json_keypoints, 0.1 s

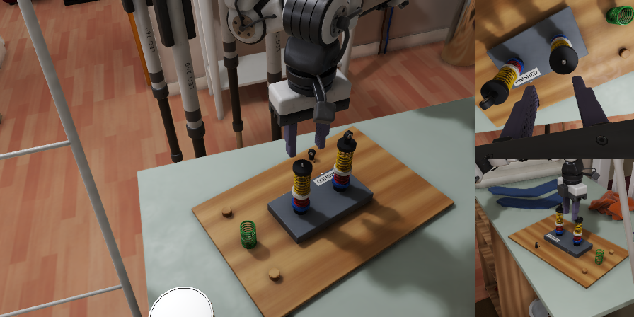R 669 -201 165, 0 -1 -100, -28 -96 1, 41. Base. Camera 1026 -535 624, -61 35 -71, 56 83 -8
{"arm": {"points": [669.9, -200.3, 284.8, 677.8, -171.7, 164.6, 660.9, -230.4, 165.0]}, "base": [0.0, 0.0, 0.000]}

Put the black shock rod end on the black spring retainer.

{"arm": {"points": [643.0, -168.4, 271.0, 643.7, -147.1, 150.9, 641.8, -191.2, 151.1]}}
